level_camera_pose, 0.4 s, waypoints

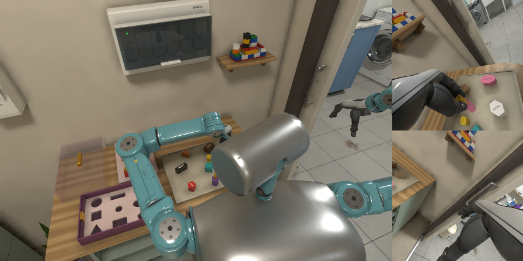R 555 571 662, 0 100 0, -19 0 98, 96, tips 15 -12 123, 21 106 124, 4 106 125. L 98 679 666, 0 100 0, -41 0 -91, 9, tips 15 -33 125, 24 -57 126, 7 -58 125. Base. Camera 826, -2 66 75, 100 3 0
R639643415500600500481500598096t500500500i500500500m500500500 L524670417500600500459500409009t500500500i500500500m500500500 B500500500

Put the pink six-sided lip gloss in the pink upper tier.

L499670421500600500464500407000t501493498i499506498m500502499
